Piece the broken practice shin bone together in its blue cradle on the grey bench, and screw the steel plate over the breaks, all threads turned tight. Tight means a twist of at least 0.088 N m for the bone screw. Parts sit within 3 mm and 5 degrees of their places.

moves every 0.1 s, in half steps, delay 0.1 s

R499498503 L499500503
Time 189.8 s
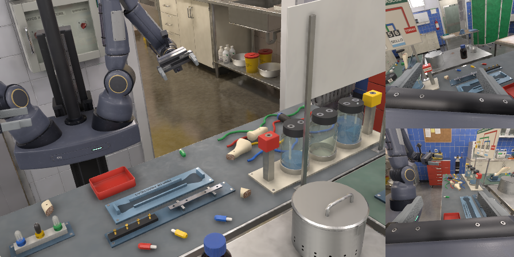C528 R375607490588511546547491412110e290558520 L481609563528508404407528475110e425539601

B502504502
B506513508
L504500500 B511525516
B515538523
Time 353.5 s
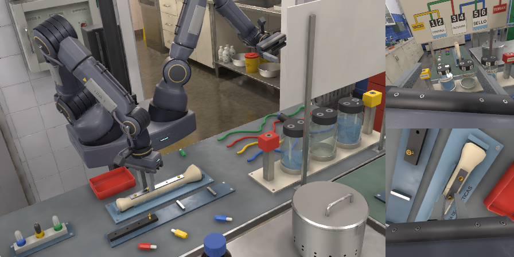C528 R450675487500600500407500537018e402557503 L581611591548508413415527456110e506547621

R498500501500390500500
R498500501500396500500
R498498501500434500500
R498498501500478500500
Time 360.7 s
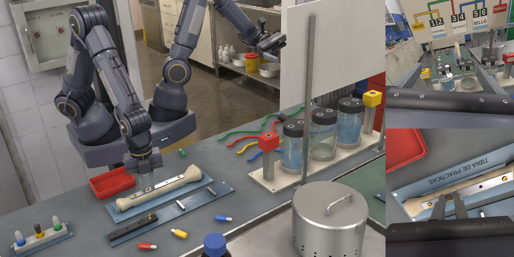C528 R450676486500600500594499535017e420553521 L581611591548508413415527456110e506547621

R498498501500392500500
R498500501500392500500
R498500501500388500500
R498498501499388498500e475506476
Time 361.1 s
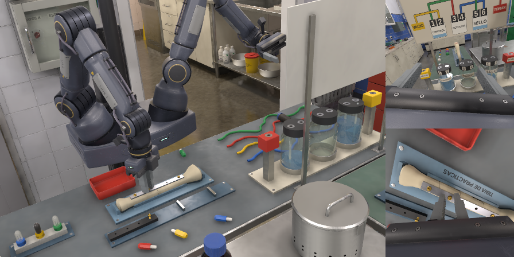C528 R450676486500600500538499593017e413553514 L581611591548508413415527456110e506547621

R498498501499390498500
R496498502498388501500
R496500500498390501500
R498500501500388500500
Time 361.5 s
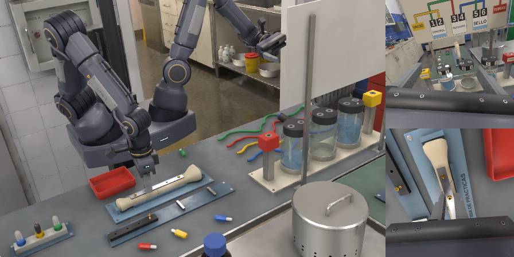C528 R450676487500600500456500590017e407555508 L581611591548508413415527456110e506547621

R498500501500386500500
R498498501499390498500
R496498502500392500500
R498498501500390500500
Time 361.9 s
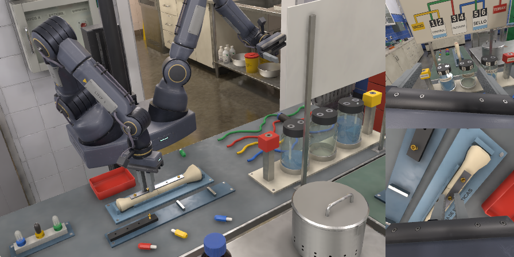C528 R450676487500600500404500527017e401557502 L581611591548508413415527456110e506547621

R498500501500388500500
R497500499499414498500
R497500499500458500500
R498498501500490500500
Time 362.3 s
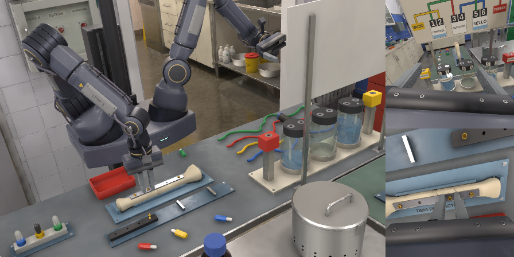C528 R450676486500600500412500453017e396560497 L580611591548508413415527456110e506547621

hold
hold
R498500501500502500483
R499498503
hold
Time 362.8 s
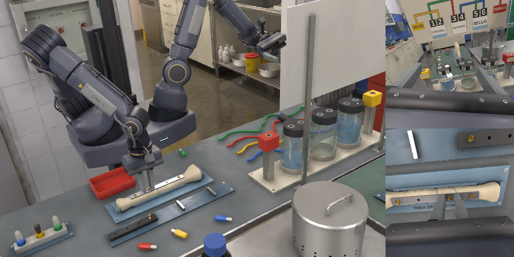C528 R450676486500600500414500449017e396561497 L580611591548508413415527456110e506547621

R496498502
hold
hold
R498500501500526500500
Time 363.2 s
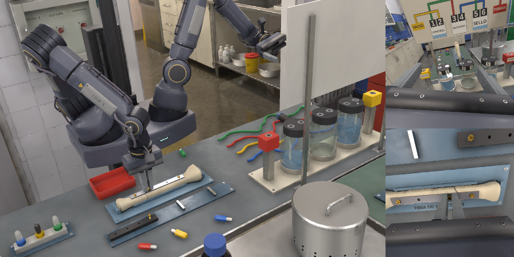C528 R450675487500600500414500449008e396561497 L580611591548508413415527456110e506547621

R498500501500572500500
R498500501500606500500
R496500502500616500500e527482529
R496500502500618500500
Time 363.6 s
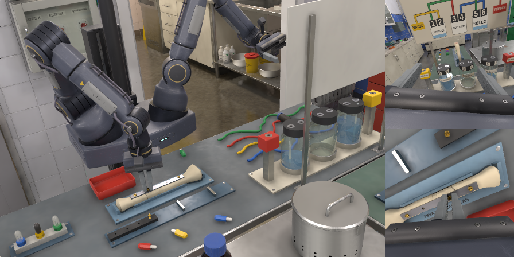C528 R450675487500600500402500483008e399559500 L580611591548508413415527456110e506547621

R496500502500616500500
R498500501500616500500
R498500501502618499500
R496500502502616499500
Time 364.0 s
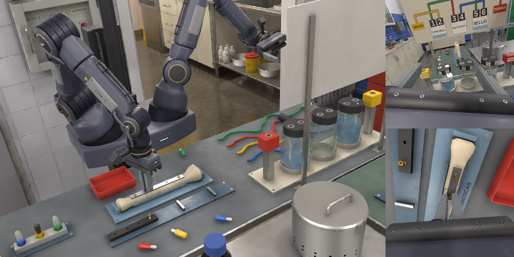C528 R450676487500600500432500574008e405555506 L581611591548508413415527456110e506547621

R496500502500620500500
R496500502500616500500e537492535
R496500502500620500500
R496500502503620501500
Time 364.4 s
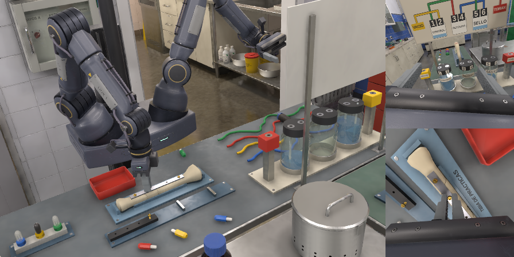C528 R450676487501600500513500599008e411553512 L581611591548508413415527456110e506547621

R496500502502618499500
R496500502500616500500
R496500502501616502500
R498500501503616501500
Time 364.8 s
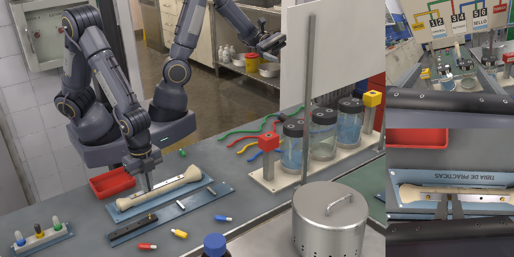C528 R450676487501600500586500552008e419553520 L581611591548508413415527456110e506547621

R498500501502618499500
R496500502500618500500
R496500502500616500500
R496500502500618500500
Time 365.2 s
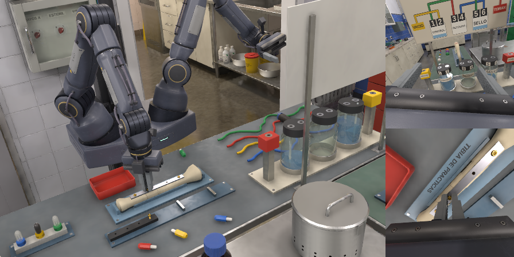C528 R450676487500600500594500467008e427554527 L581611591548508413415527456110e506547621

R496500502500616500500e547518542
R496500502500618500500
R498500501500618500500
R498500501502616499500
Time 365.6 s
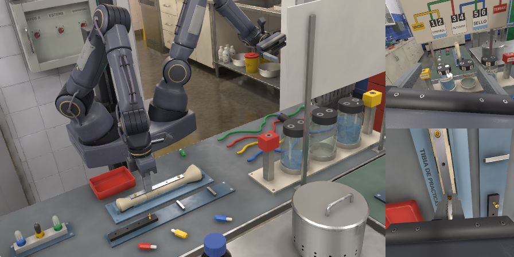C528 R450676487501600500533500406008e436557535 L581611591548508413415527456110e506547621

R498500501502618499500
R496500500501590502500
R496500500500542500500
R498500501500510500500
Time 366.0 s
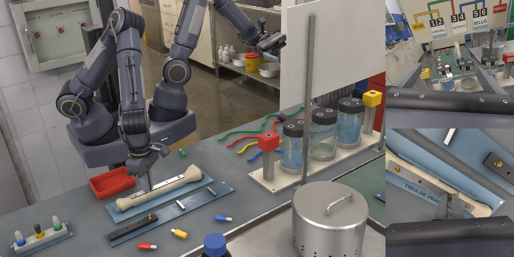C528 R450676487501600500460500408008e444562542 L581611591548508413415527456110e506547621

hold
R498500501500500500500
hold
R498500501500500500512
hold
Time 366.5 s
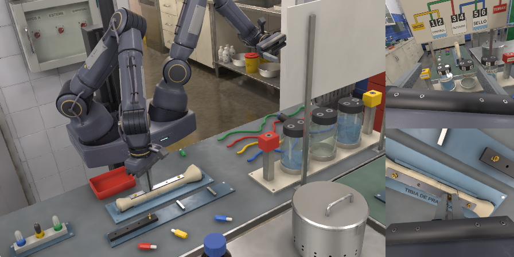C528 R450676487500600500451500413008e445563543 L581611591548508413415527456110e506547621

hold
hold
hold
hold
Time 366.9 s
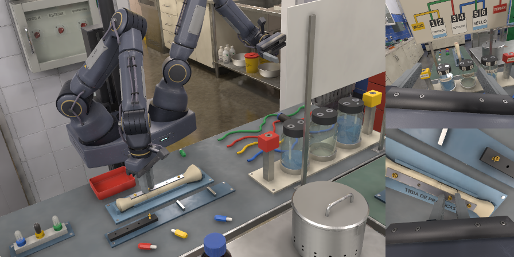C528 R450676487500600500451500413020e445563543 L581611591548508413415527456110e506547621

R497484495500484500500
R497460486500458500500
R501454475500428500500
R502464463500402500500
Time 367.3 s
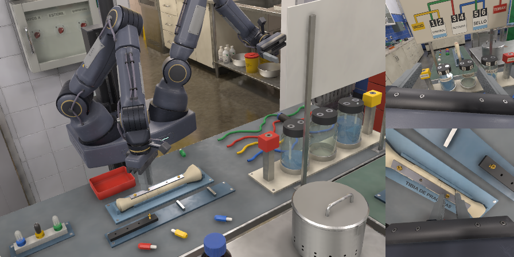C528 R450671485500600500470500405020e442560542 L581611591548508413415527456110e506547621

R503480456500388500500
R503492456500386500500e468492444
R505496455500384500500e470498443
R506498457500384500500e468500442
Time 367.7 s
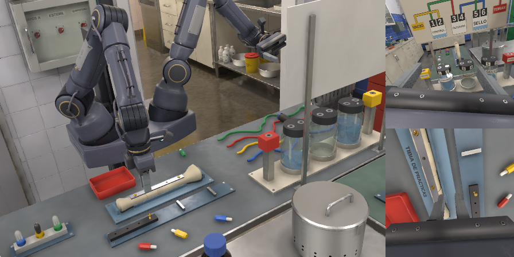C528 R451667475499600500551500414020e434556532 L581611591548508413415527456110e506547621

R504500458499384498500e468502442
R503502456499384498500
R504510458500386500500
R503518461500388500500
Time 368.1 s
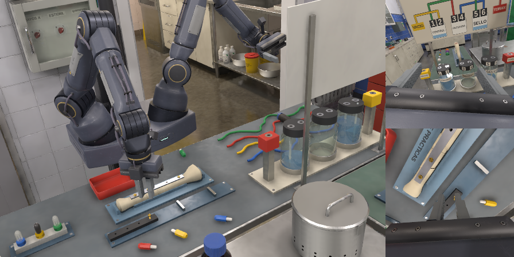C528 R452668466500600500599500484020e427557520 L580611591548508413415527456110e506547621

R501528470500404500500
R500536482500426500500
R500532491500452500500
R498516496499478498500
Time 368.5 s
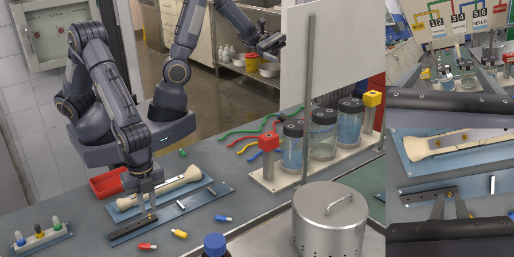C528 R453674460500600500589500546020e422561509 L581611591548508413415527456110e506547621

hold
hold
hold
R498506501
